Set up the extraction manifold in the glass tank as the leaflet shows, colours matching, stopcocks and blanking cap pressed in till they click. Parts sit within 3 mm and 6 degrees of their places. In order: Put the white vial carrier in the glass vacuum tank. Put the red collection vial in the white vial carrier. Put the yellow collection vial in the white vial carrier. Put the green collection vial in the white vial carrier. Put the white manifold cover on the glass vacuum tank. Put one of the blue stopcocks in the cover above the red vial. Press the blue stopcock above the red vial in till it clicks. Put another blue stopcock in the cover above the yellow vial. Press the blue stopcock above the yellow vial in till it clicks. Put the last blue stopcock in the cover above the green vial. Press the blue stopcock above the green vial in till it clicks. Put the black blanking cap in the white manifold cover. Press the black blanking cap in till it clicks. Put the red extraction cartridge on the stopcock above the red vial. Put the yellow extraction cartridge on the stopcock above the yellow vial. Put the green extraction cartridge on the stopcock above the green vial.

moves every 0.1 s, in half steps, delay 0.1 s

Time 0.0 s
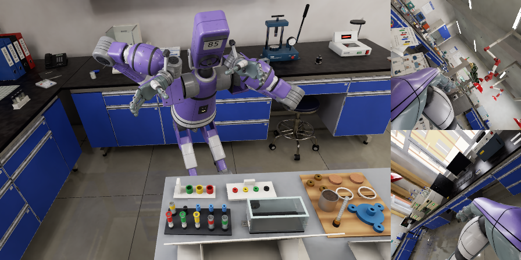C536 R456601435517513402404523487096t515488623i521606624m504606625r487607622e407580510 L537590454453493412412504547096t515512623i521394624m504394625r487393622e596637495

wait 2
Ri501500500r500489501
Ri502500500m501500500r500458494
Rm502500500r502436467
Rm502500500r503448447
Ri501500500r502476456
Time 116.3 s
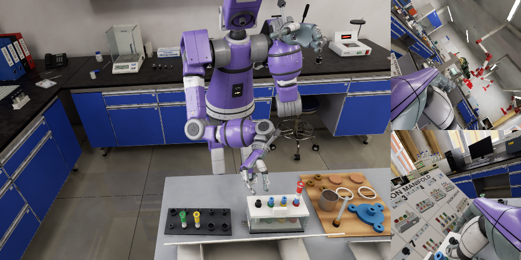C536 R540669395519557420403500477015t515525624i516568626m506543574r490540566e493659474 L563552422440493420420504559096t515512623i521394624m504394625r487393622e585631468

R400522500500524500500e481528550
R400520500498524502500e479520540
R400522500500524502500
R406522498500522500500e477510525
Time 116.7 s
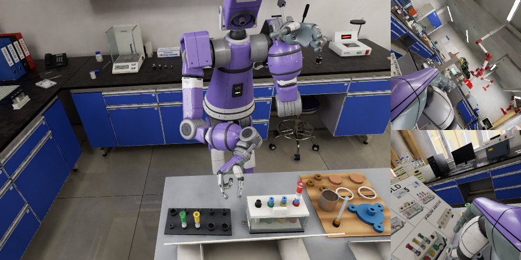C536 R517674395504557418400500495015t515525624i516568626m506543574r490540566e488664484 L563552422440492420420504559096t515512623i521394624m504394625r487393622e585631468

R410522498500522500500e485510526
R412524500500520500500
R432518500498516500500
R452516499500512500500
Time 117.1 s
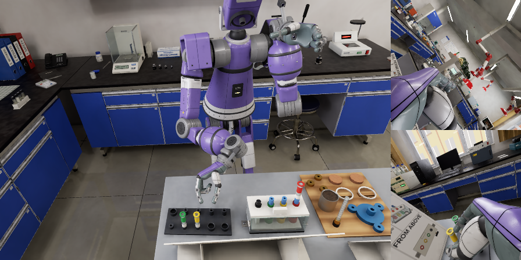C536 R497678394492558419401500510015t515525624i516568626m506543574r490540566e482666489 L563552422440492420420504559096t515512623i521394624m504394625r487393622e585631468

R474510501
R494504500500502502500
hold
hold
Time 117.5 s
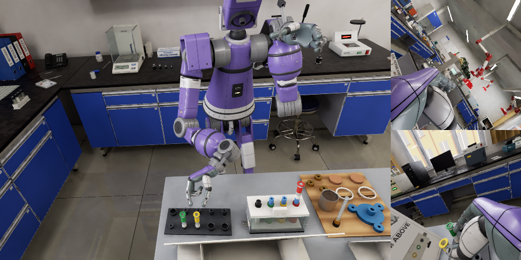C536 R490681394487557419401500516015t515525624i516568626m506543574r490540566e481666490 L563552422440493420420504559096t515512623i521394624m504394625r487393622e585631468

R498516492
R498534482
R497544476
R497548476500500498500
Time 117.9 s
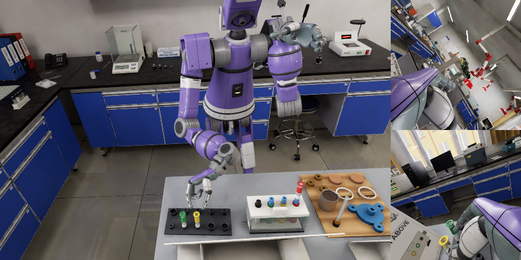C536 R490684393487557419401500516015t515525624i516568626m506543574r490540566e482666489 L563552422440493420420504559096t515512623i521394624m504394625r487393622e585631468

R496544478e508496486
R496536482t500503500i500497500e504494486
R498522488t500505500i500495500
R500510494i500495500
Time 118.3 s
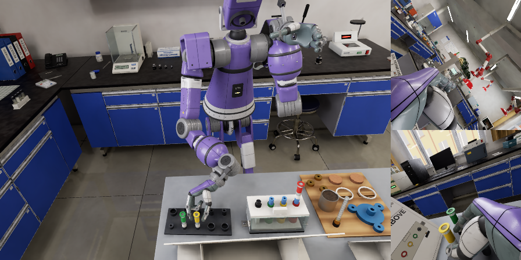C536 R489694388487557419401500516015t515526624i516568626m506543574r490540566e484665487 L563552422440493420420504559096t515512623i521394624m504394625r487393622e585631468

Rt500504500i500494500
Rt500504500i500494500
Ri500494500
Rt500504500i501494500
